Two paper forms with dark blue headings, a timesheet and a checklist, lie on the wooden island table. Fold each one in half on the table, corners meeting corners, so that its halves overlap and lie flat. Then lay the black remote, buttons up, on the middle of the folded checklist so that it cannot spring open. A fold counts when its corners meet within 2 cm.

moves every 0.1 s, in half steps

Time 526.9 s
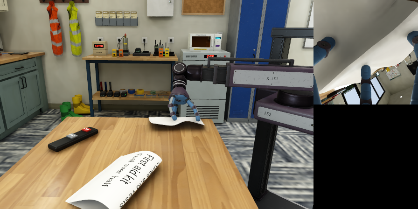C518 R523590474493566426527429435094t500437647i570540646m482511646e551549514

hold
hold
hold
R499488502493500501500
R500480504488500501500
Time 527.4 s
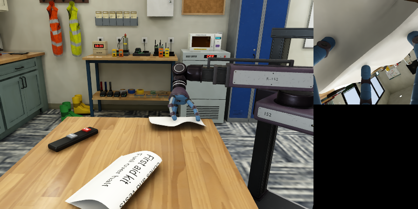C518 R523589474493565424527428436094t500437647i570540646m482511646e551549514

R500480504488500501500
hold
hold
hold
hold
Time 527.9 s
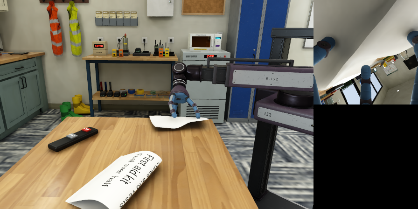C518 R523587474493562422528426439094t500437647i570540646m482511646e551550516

R500502500
R500512500e499512502
R500520500e499520502
R500522500e499522502
hold
hold
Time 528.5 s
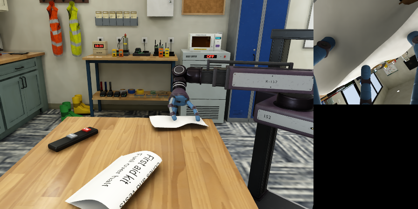C518 R523591474493562422528426439094t500437647i570540646m482511646e551553516

hold
hold
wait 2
R500498504
R500498509
R499498511
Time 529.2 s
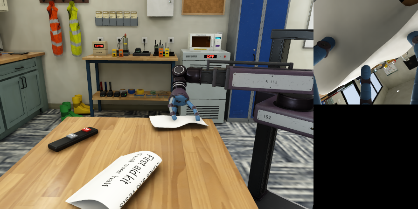C518 R523591475493562422528426439094t500437647i570540646m482511646e551553517

R500498509499498502500
hold
hold
R499500502
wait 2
Rt500515499
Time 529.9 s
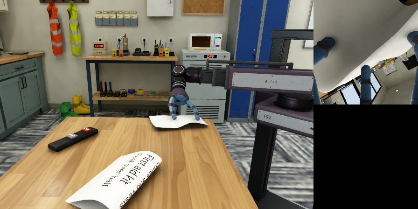C518 R523590476493561421529426440094t500437647i570540646m482511646e551553518

hold
hold
Rt500504500
hold
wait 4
R501500503
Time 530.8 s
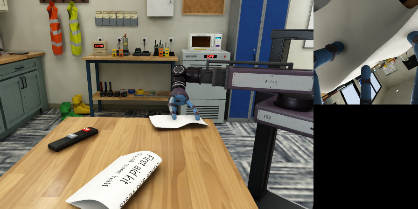C518 R523590476493561421529426440084t500451646i570540646m482511646e551553518

R503500508501502498500
R502500513
R502500513
hold
hold
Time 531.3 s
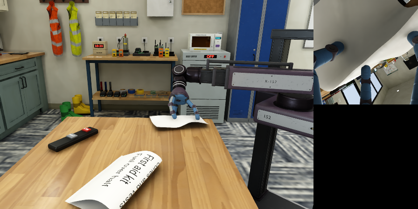C518 R523590478493562421528426439084t500451646i570540646m482511646e551553520

R500500500
hold
hold
Rt500515500
hold
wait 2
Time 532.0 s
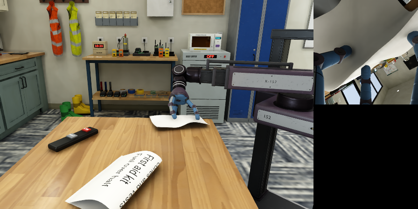C518 R523591478493562422528426439075t500466646i570540646m482511646e551553520

hold
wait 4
R500500500500500496500
R500498500499500493500
R497498501499500493500
hold
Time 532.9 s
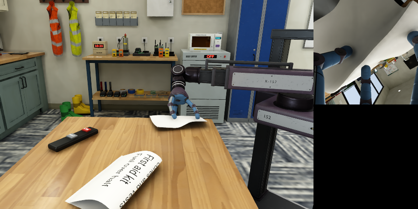C518 R523590478495561421525424440075t500466646i570540646m482511646e550553520

R500500500
hold
hold
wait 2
R500504500
R500506500
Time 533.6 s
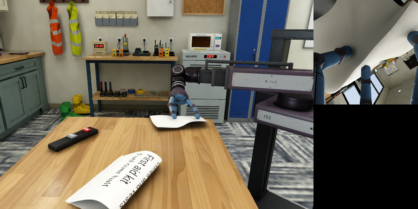C518 R523591478495562421525424439075t500466646i570540646m482511646e550553520

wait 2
R498502499m501498500
Rm501496500
hold
Rm501494500
Rm501492500
Rm501491500
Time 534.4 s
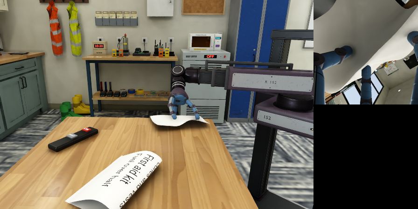C518 R523591478495561421525424440075t500466646i570540646m482512647e550553520

R501502498501500498500i509505496m500490499
Ri515509491m500490498
R499504497i515509491m500489497
Ri515509489m500489496
R498504499i514508489
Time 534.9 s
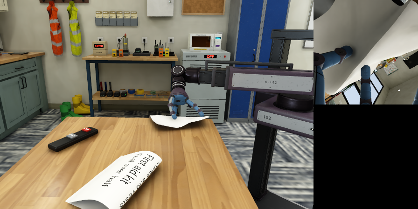C518 R523591478495561421525424440089t500466646i588551636m481510646e550553520

Ri511506490m501489496
hold
Rm502489497
Rm503490498
Rm504490499
Rm505490500
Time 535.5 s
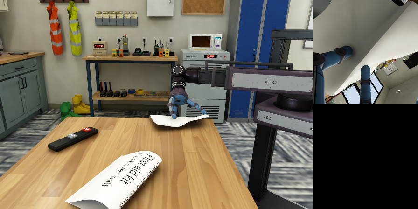C518 R523591478495561421525424440094t500466646i596555629m481510647e550553520

Rm505491500
Ri501501499
Rm504491498
Rm504490496
Rm501491496
Rm499492496
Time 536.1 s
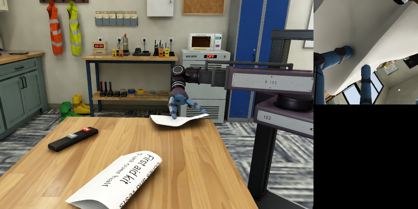C518 R523591478495561421525424440095t500466646i597556627m482511647e550553520

Rm498492496
hold
Rm500492498
Rm502492499
Rm503492501
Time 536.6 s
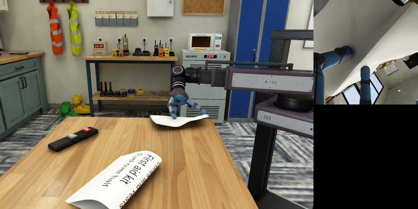C518 R523591478495561421525424440096t500466646i597556627m481510645e550553520

Rm505492501
Rm505493501
Rm505493500
hold
Rm504492497
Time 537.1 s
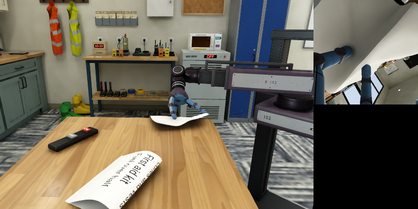C518 R523591479495561421525424440095t500466646i597556627m482512649e550553520

Rm502492496
Rm499492497
Rm497492497
Rm498492496
Rm499491496
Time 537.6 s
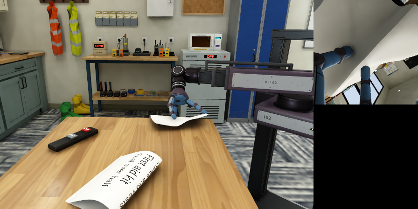C518 R523591478495561421525424440096t500466646i597556627m480511646e550553520

Rm501491497
Rm503491499
Rm505492501
Rm505493501
Rm506494501
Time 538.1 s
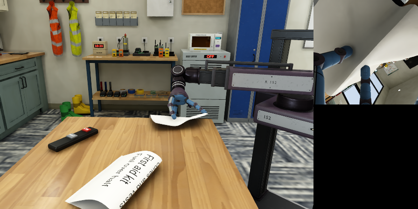C518 R523591479495561421525424440096t500466646i597556627m481511648e550553520

Rm507494500
Rm507493498
Rm507492496
Rm503493496
Rm500493497
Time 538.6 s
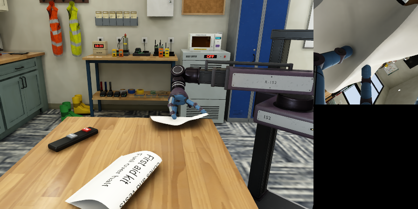C518 R523591478495561421525424440095t500466646i597556627m482512648e550553520

Rm498493497
Rm498493496
Rm500492496
Rm502492497
Rm504492499
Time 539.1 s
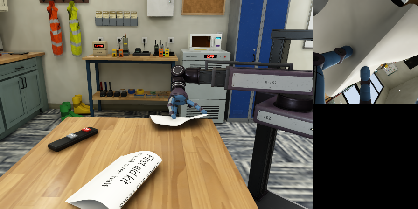C518 R523591478495561421525424440096t500466646i597556627m480510645e550553520

Rm506492500
Rm505494501
Rm506494501
Rm507494500
hold
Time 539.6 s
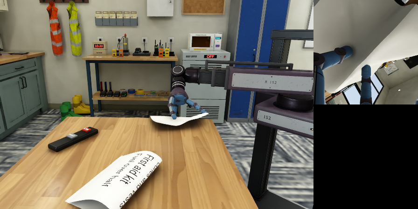C518 R523591479495561421525424440096t500466646i597556627m482512649e550553520

Rm507492496
Rm504492496
Rm500493497
Rm498493497
Rm498493497
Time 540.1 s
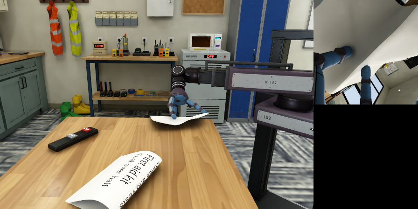C518 R523591478495561421525424440096t500466646i597556627m480511647e550553520

Rm499492496
Rm501492496
Rm503492497
Rm506492499
Rm505494501
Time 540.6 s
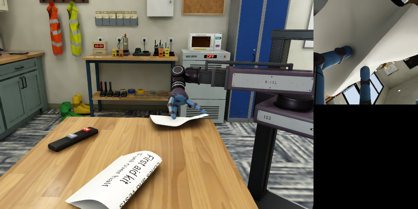C518 R523591478495561421525424440096t500466646i597556627m480510646e550553520

Rm506495501
Rm506495501
R500504504m507495500
R501504507m507494498
R501504507m507492495
